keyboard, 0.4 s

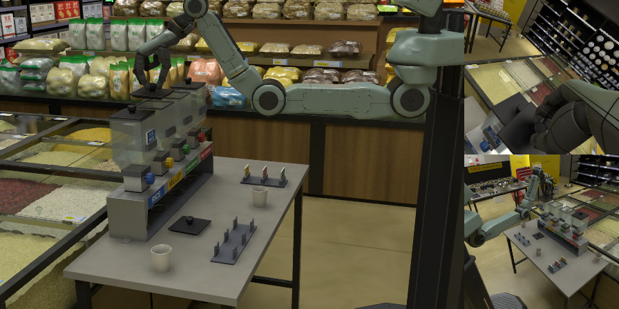R -241 334 1678, -6 100 0, -100 -6 0, 15, tips 19 37 149, 32 70 150, 8 72 150, -13 52 67. Base. Camera 1512, 0 32 95, 100 1 0

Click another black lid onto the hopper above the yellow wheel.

> a11 f28 w81 e2 l2 x15
